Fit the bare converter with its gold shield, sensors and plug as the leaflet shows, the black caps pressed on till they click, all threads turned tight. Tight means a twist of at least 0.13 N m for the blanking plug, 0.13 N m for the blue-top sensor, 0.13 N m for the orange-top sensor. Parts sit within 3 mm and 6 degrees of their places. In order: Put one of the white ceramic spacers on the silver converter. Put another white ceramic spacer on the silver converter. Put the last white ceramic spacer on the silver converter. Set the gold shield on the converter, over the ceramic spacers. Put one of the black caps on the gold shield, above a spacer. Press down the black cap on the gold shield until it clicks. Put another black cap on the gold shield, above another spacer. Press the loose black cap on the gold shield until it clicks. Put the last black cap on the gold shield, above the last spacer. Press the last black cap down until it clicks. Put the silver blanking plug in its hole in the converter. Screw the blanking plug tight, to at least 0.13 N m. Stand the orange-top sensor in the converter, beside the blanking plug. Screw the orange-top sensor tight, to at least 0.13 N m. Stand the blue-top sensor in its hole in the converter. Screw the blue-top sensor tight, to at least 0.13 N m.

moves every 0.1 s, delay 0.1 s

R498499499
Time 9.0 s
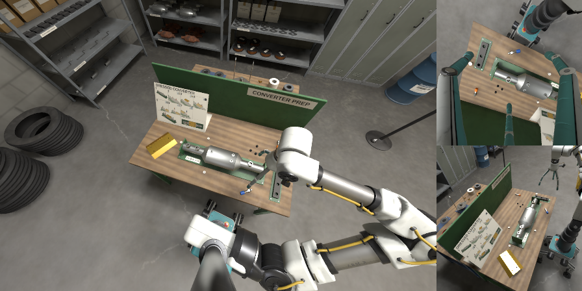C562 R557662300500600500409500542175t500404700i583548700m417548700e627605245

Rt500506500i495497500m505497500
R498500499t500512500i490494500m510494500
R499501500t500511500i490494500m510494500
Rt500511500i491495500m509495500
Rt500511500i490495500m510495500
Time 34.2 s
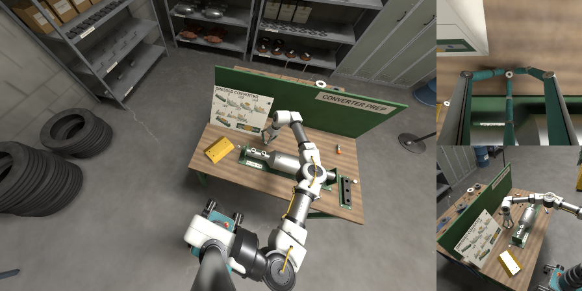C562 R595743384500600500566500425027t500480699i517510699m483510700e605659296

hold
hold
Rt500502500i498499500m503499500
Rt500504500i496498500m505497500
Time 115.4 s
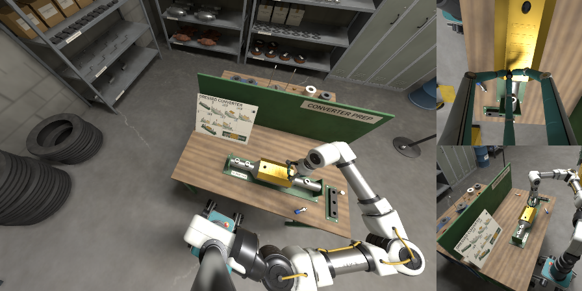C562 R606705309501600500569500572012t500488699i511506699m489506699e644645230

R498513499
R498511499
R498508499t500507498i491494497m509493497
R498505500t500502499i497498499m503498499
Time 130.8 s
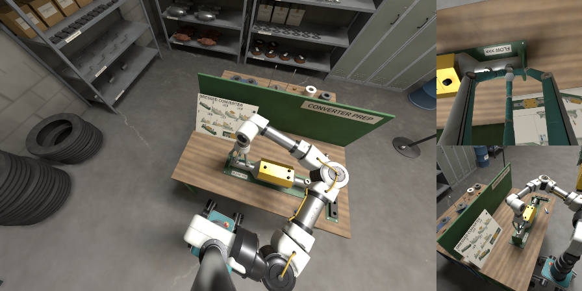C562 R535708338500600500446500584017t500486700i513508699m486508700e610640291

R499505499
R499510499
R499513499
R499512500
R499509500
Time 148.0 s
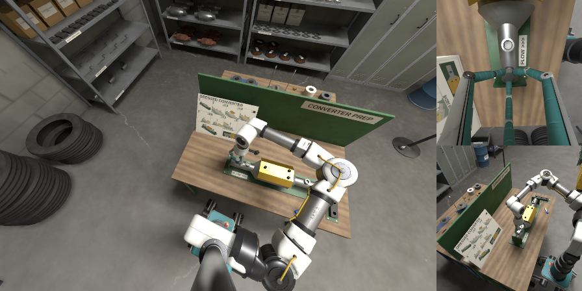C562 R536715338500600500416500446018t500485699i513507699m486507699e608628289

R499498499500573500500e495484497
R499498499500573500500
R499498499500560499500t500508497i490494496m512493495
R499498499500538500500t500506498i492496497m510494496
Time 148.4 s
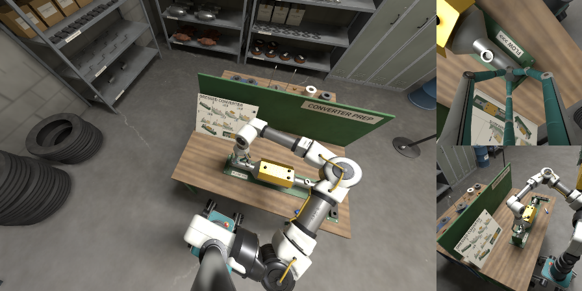C562 R536714338500600500403500524018t500485699i513508699m486508699e607623288

R498498499500519500500t500507498i490495497m511492496
R499498499500507500500t500506499i491496497m509493497
hold
Rt500506498
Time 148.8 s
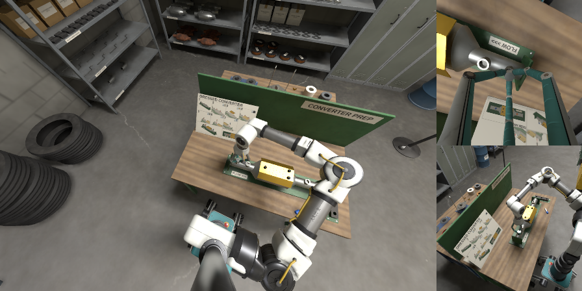C562 R535714338500600500411500546018t500485699i513508699m486508699e606621288

R498499499500499500500t500505498i494496497m507495497
R498499499500492500500t500501499i498499499m503498499
R498500499500482500500t500499500i501500500m499500500
R499500499500465500500t500499500i501501500m499501500
R499500499500449500500t500498500i502501500m499502500
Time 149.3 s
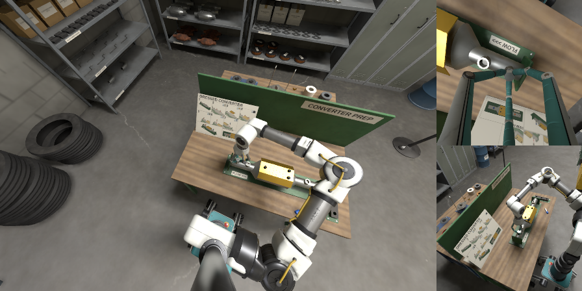C562 R535714338500600500408500540020t500484699i514508699m485507700e606621288

R499499500500437500500t500498500i502501500m499502500
R499499500500432500500t500495500i505502500m496503499
R498499500500430500500i504502500
R498499500500430500500t500497500m497502500e503512502
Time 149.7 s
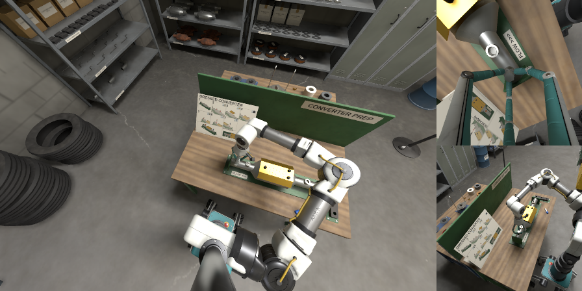C562 R535715338500600500403500478027t500481699i517510699m482510700e608626289

R499499500500430500500m499501500
R499499500500430500500
R499499499500430500500t500499500
R499499499500430500500
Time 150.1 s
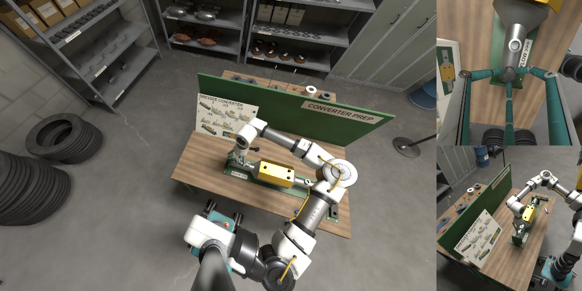C562 R535714338500600500447500415033t500478699i520511699m480512699e609630289

R498499499500430500500
R499499499500429500500e502509501
R498499500500429500500
R499499499500430500500
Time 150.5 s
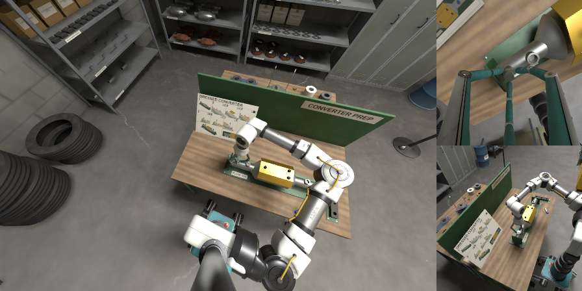C562 R535714338500600500524500403033t500477699i520511699m480512699e609634290

R498500499500430500500
R499499500500430500500
R499499499500429500500
R499499500500430500500
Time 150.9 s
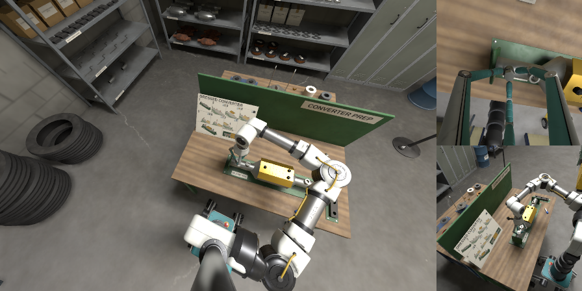C562 R535715338500600500586500449033t500477699i520511699m480512699e610637291

R499499500500430500500e502507500
R498499499500430500500
R498499499500429500500
R498499499500429500500
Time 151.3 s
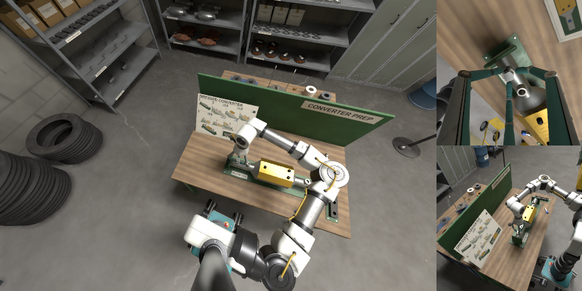C562 R535715338500600500597500525033t500477699i520511699m480512699e610640291

R499499500500430500500
R499499500500430500500t500502500i499499500m501499500
R499499499499430500500t500504500i497498500m503498500e501505500
R499499499499433500500t500504500
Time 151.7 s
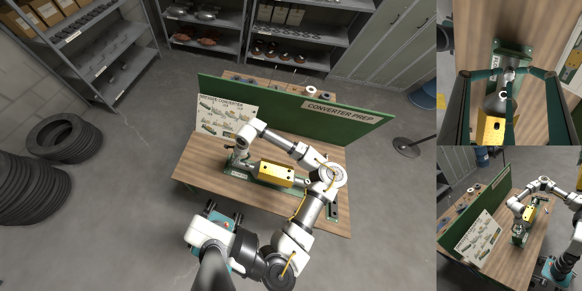C562 R535715338500600500550500587033t500477699i520511699m480512699e611643291

R498499500500452500500t500504500i497498500m503498500
R498499500500473500500t500504500i497498500m503498500
Rt500504500i497498500m503498500
Rt500504500i497499500m503498500
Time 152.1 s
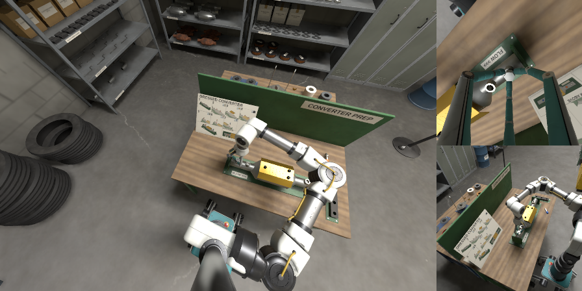C562 R535715338500600500493500600023t500483699i516509699m484509699e611644291

Rt500499500i500501500m503498500
Rm500501500
R499499499500512500500t500505499i495497499m504498499
R498499499500533500500t500510498i490494497m509495497
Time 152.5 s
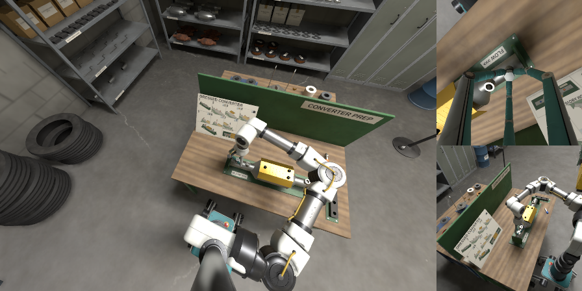C562 R535715338500600500490500599021t500483699i515509699m486508699e610644291

R498499499500554500500t500507498i492495497m508495497
R498499500500565499500t500507498i490495497m508494497
R499499500500570499500e501492498
R499499500501572499500
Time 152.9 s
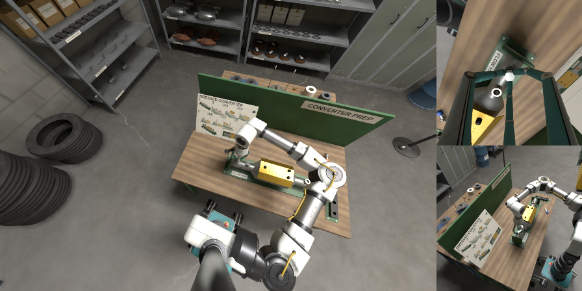C562 R535715338500600500537500593018t500485699i514508699m487508699e610643291

R499499499501572500500
R499499499501572500500
R499499500500572500500m509494497
R499499500500573500500t500508497i490495496e500491498
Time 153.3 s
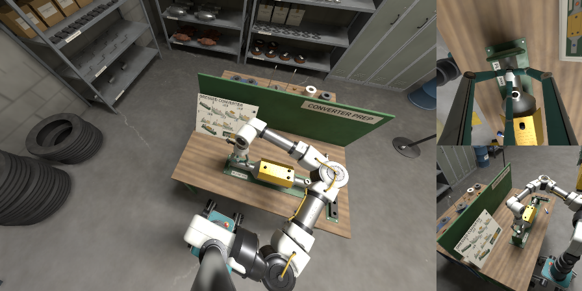C562 R535715338500600500593500538018t500485699i514508699m487508699e610640291

R499499500500573499500
R499499499500572499500i489495496
R499499499500572499500
R499499499501572500500
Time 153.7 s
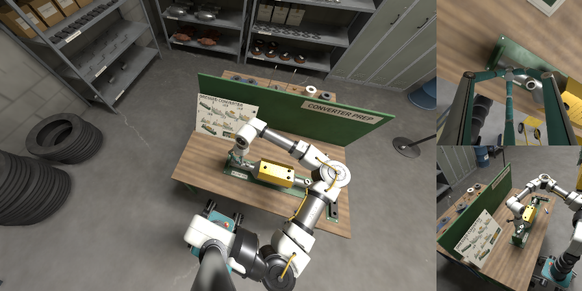C562 R535715338500600500591500458017t500485699i513508699m487508699e610637291

R499499499501572500500t500509497m510494496
R499499499501572500500e499489498
R499499499500573500500
R499498499500573500500t500510497i487495496m511493496
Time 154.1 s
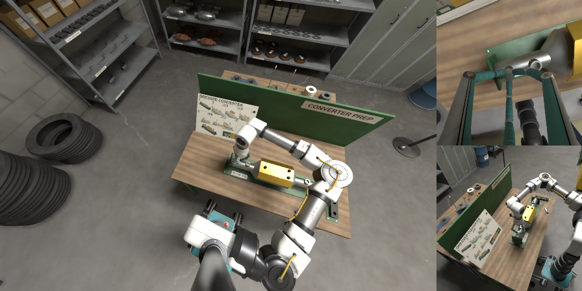C562 R535715338500600500532500405017t500485699i513508699m487508699e610634290

R499498499500573500500
R499498499500572500500t500511496i486494495m512492495
R499499499500572499500i487494495e497487498
R499498499500572500500t500507498i492496497m509495497
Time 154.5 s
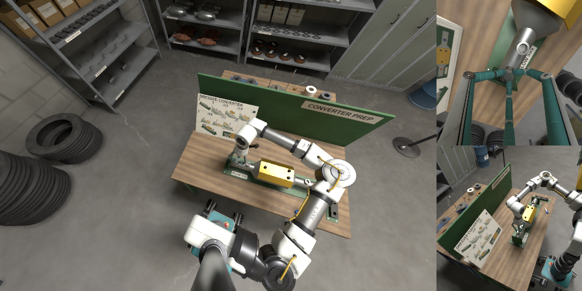C562 R535715338500600500453500412017t500485699i513508699m487507699e609631289

R499498499500572500500
R499498499500572500500
R499498499500572500500i491496497
R498498499500572499500
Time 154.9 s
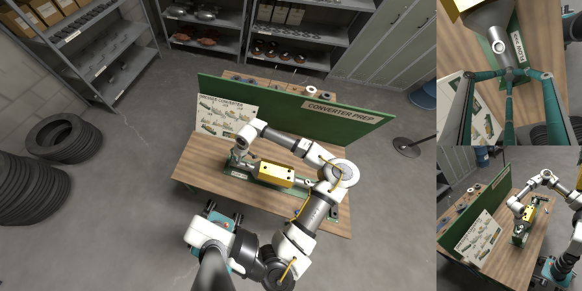C562 R535714337500600500404500473018t500485699i513508699m486508699e608626288

R498498499500560500500
R498498499500539500500
hold
hold
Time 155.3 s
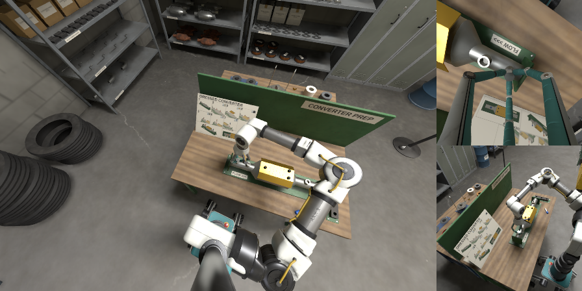C562 R535714337500600500409500541018t500485699i513508699m487508699e606622288

hold
hold
R498499499500492500500t500505499i493497498m507496498
R498500499500482500500t500502499i498499499m502499499e500502501
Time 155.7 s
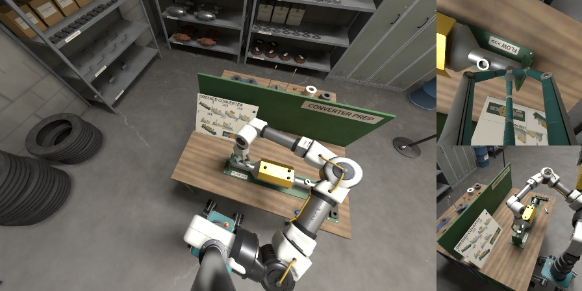C562 R535714337500600500411500546018t500485699i513508699m487508699e606622288

R499500499500464500500t500499500i501500500m500501500
R499500500500447500500t500499500i502500500m499501500
R499500500500436500500t500498500i502501500m499502500
R499500500500430500500t500498500i502501500m499502500
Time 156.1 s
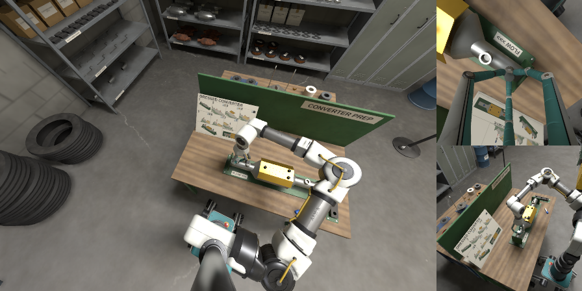C562 R535715338500600500401500514021t500483699i514509699m484508700e607624289

R498499500500428500500t500495500i505502500m497503500
R498499499500428499500t500495500
R499499499500428499500t500497500e503513502
R499499500500428500500
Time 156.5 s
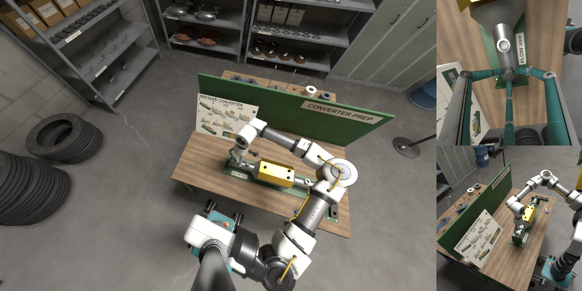C562 R535715338500600500421500439031t500478699i519511699m481511700e608629289

R499499500500428500500
R499498500500428500500e504511500
R499499499500427500500
R498499499500427500500
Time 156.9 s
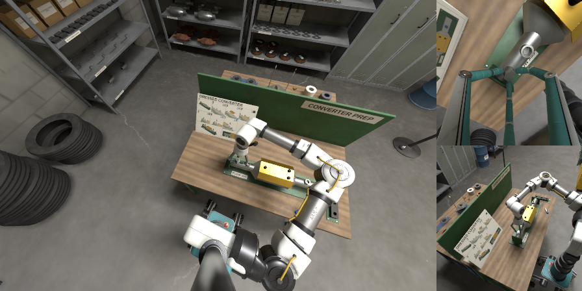C562 R535715338500600500489500401033t500477699i520512699m481511700e609633290

R499500499500427500500
R499500500500428500500
R499499499500428500500e503509500
R498499499500428500500
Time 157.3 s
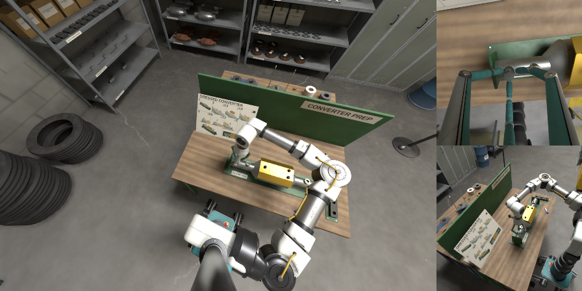C562 R536716339500600500566500425033t500477699i520512699m481511700e610638291

R499499500500428500500
R499499500500427500500t500503500i498498500m503498500
R499499499500427500500t500505500i496497500m505497500e502508500
R498499499500431500500t500505500
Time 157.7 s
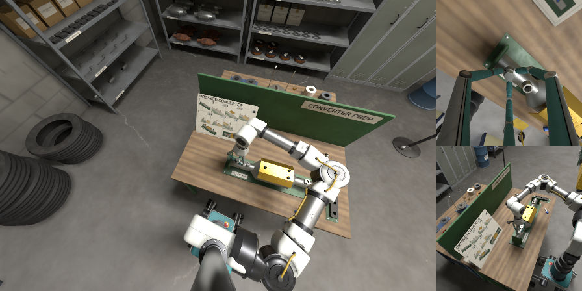C562 R535715338500600500600500496031t500478699i519511699m481511700e610639291

R498499499500450500500t500505500i496498500m505497500
Rt500505500i496498500m505497500
R499499500t500505500i496498500m501499500
Rt500503499i496497499m505497498
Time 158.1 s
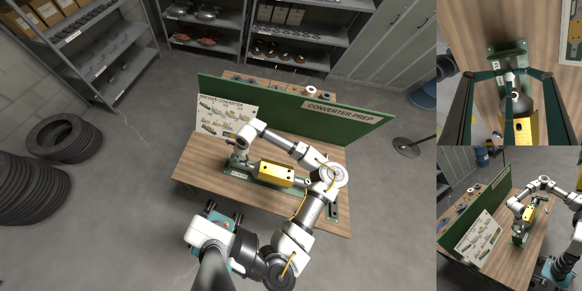C562 R535715338500600500584500555020t500484700i515509700m486508700e610641291

Rt500510496i488492495m514493494
Rt500513495i485490494m519491493
R499499500500512499500i485491494m517491493
R499499500500533499500
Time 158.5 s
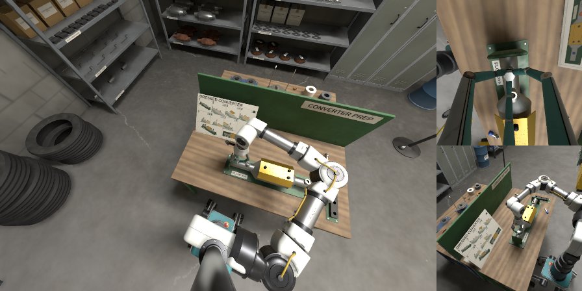C562 R535715338500600500582500557017t500485699i513508699m487507699e611641291

R499499500500552500500
R499499500500564500500t500513495i484491493m517491493e500491498
R499498500500569500500t500515494i482490492m520489492
R499498500500570499500t500517494i479489492m522488491
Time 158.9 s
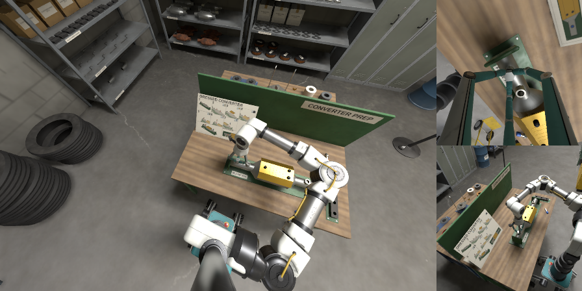C562 R535715338500600500599500513017t500485699i514507699m487507699e610640291

R499498500500571499500t500518494i479489491m522487490
R499498499501571499500
R499498499501571500500i478489491
R499498499501571500500
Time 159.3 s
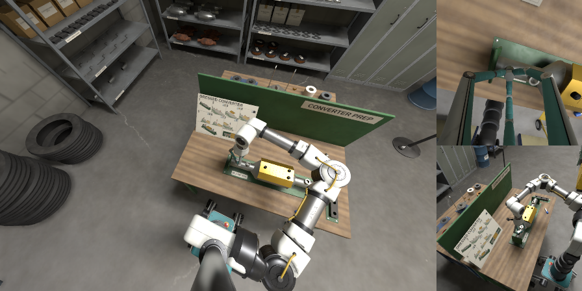C562 R535715338500600500579500439016t500486699i513507699m487507699e610637291

R499498499500571500500e500489497
R499498499500571500500
R499498499500571500500
R499498499500571500500
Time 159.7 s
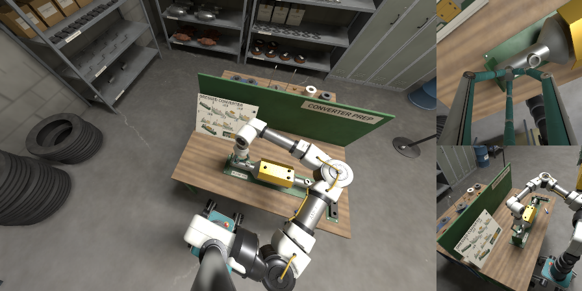C562 R535715338500600500511500401017t500486699i514507699m488508699e609634290

R499498499500571500500
R499498499500571499500t500512496i484494494m515490494
R499498499500563499500t500514495i482492493m517488492e497487498
R498498498500550499500t500512496i485493494m515490494
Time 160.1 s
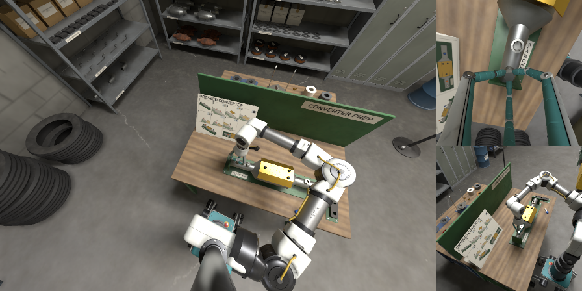C563 R535715338500600500437500423017t500486699i513508699m487507699e609631289

R498498498500537500500
R497498498500530500500t500514495i483491493m518488492
R497498498500527500500t500516494i481490492m520487491
R497498499500526500500t500518494i478490491m522486490
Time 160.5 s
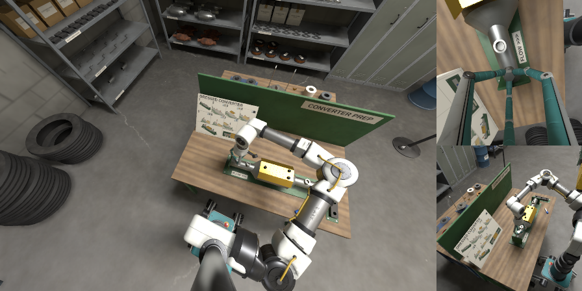C563 R535715338500600500407500463017t500485699i513507699m487507699e608627289

R497498499500525499500
R498498498500525500500i476492491m520484491
R497498498500525500500
R498498498500526500500i474493490m518483491
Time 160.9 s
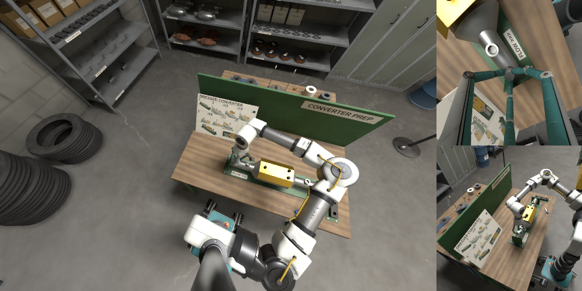C563 R535715338500600500400500491017t500485699i515505699m489509699e607626289

R497498498500526500500
R497498498500526499500
R497498498500526500500i473495490m517481491
R497498498500526500500
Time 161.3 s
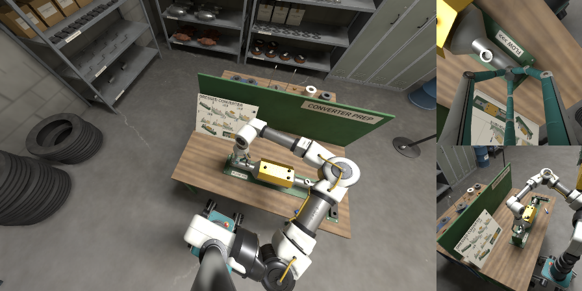C563 R535715338500600500402500519017t500485699i516504699m490509699e607624289

R497498498500522500500i471498490m515479491
Ri470499490m514477491
Ri469501490m513475491
hold
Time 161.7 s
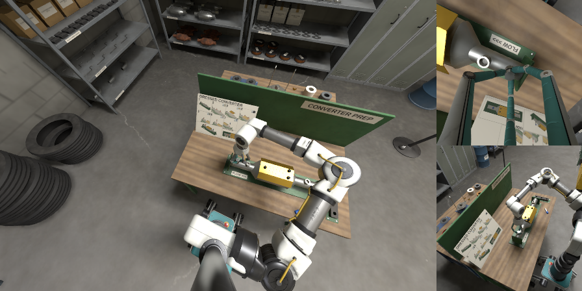C563 R535715338500600500409500542018t500485699i518503699m491511699e606623288

Rt501517494i468502489m513474490
hold
Rt501513495i478496492m514485493
Rt500505499i492501498m503493498
Rt500499500i500501500m499500500
Rt500499500i501501500m498500500
Rt500499499i502501500m498501500
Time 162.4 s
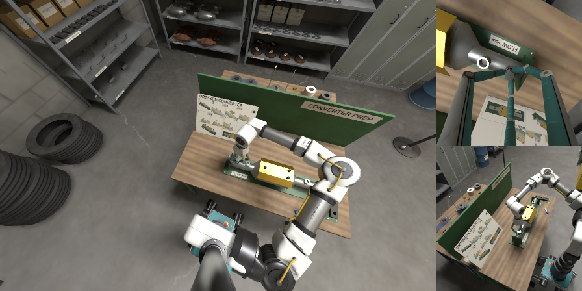C563 R535715338500600500410500544020t500483699i518503699m490511699e606623289

Rt500499499i503501500m498501500
Rt500496500i505504500m494502500
Rt500495500i502505500m492501500
Ri500505500
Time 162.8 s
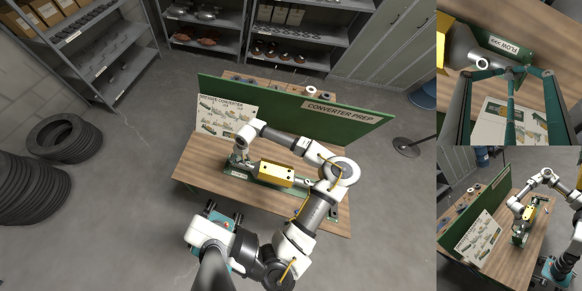C562 R535715338500600500410500544028t500479699i521505699m486513700e606623289

Rt500499500i499504500m497499500
hold
Rm499499500
hold
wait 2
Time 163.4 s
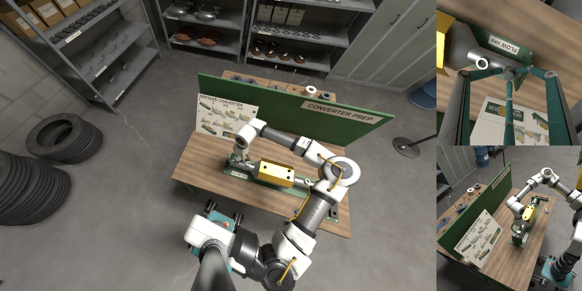C562 R535715338500600500410500544035t500476699i521511699m480512700e606623289

hold
hold
R499500500
Ri499501500
hold
R499499499
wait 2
R500487499500499500500t500499500i501500500m499500500
R503476500501496500500
R513473500502488499500
R524477500503480498500
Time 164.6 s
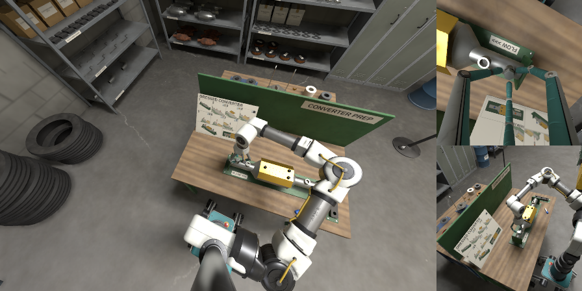C562 R536712338500600500410500543036t500476699i521512699m479512700e607622288

R537486500503473498500
R547492501504468497500e531505472
R553497500504466497500e534508468
R555498500504465496500
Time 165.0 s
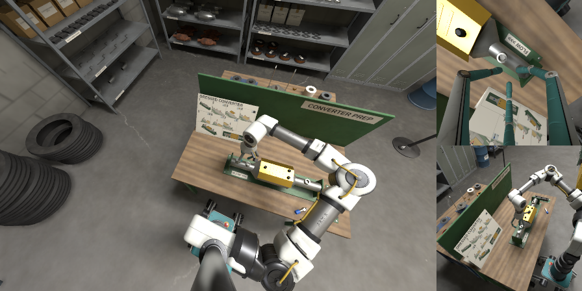C562 R546707339501600504402500518036t500475699i521512699m479512700e614621281

R556499501504465495500
R556499501504465495500
R555499501504465494500
R555499501504464494500
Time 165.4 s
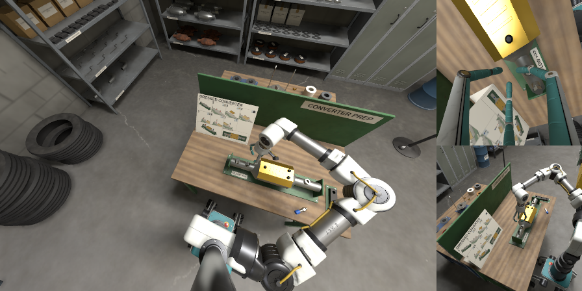C562 R565706340503599510402505479036t500475699i521512699m479512700e624624269

R555499501503464493500
R556499501503465492500e522510464
R556499501503465492500
R556499501503465492500
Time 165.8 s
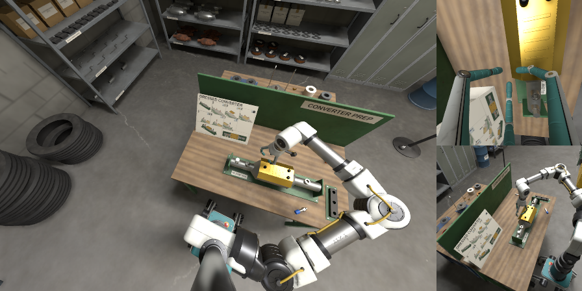C562 R583706341504599515419513442036t500475699i521512699m479512700e632629258

R555499501503465491500
R555499501503465491500
R556499501503465490500
R556499500503465490500
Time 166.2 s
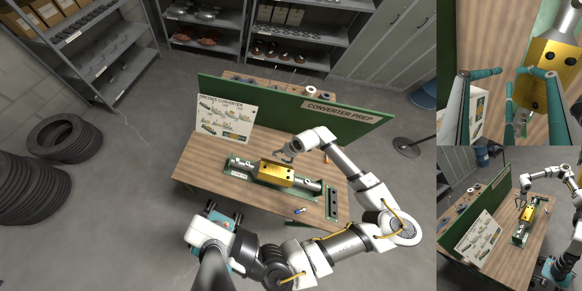C562 R602707342506598521449521417036t500475699i521512699m479512700e638632247

R556499501503466489500e510510470
R555499501503466488500
R555498501502466488500
R555499501502466488500
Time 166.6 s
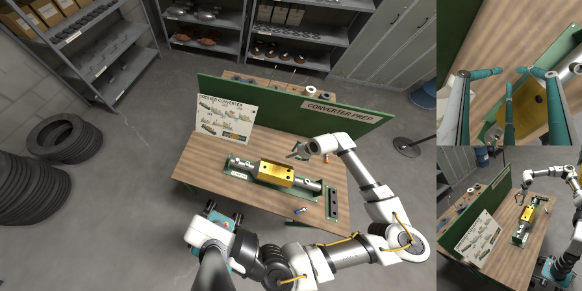C562 R621706342508596527487528405036t500475699i521512699m479512700e641636238

R556499501502466487500
R556499501502466487500
R556499501502466486500
R556499500502467485500
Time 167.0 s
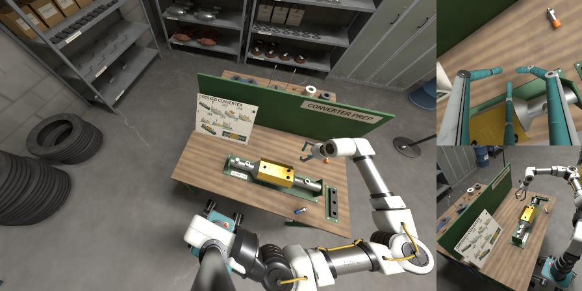C562 R639706343510594532528529408036t500475699i521512699m479512700e642639231

R556499501502467485500e502508489
R556499501501467485500
R555499501501467484500
R554501501501467484500
